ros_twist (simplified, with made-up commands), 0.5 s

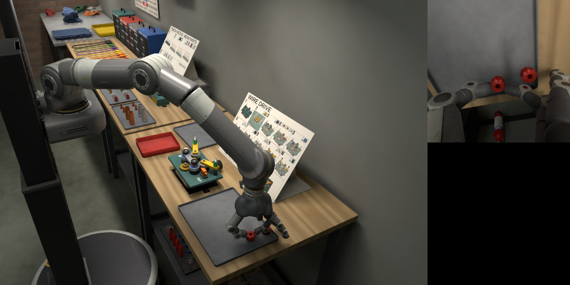R 474 -593 37, 2 0 -100, 97 -24 2, 23, tips 0 -26 158, 30 107 171, 0 21 160, -30 107 170. Base. Camera -6 -1231 863, 40 75 -52, 89 -47 1

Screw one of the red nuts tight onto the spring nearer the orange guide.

twist: {linear: {x: 0.020, y: 0.182, z: 0.126}, angular: {x: 0.00, y: 0.00, z: 1.37}}
gripper: {position: 0.009}
thumb: {thumb_x: 0.000, thumb_y: 0.000, thumb_z: 0.000}
index: {index_x: 0.000, index_y: 0.000, index_z: -0.001}
middle: {middle_x: 0.000, middle_y: 0.000, middle_z: 0.000}
ring: {ring_x: 0.000, ring_y: -0.010, ring_z: 0.006}
cmd_vel: {linear: {x: 0.000, y: 0.000}, angular: {z: 0.000}}
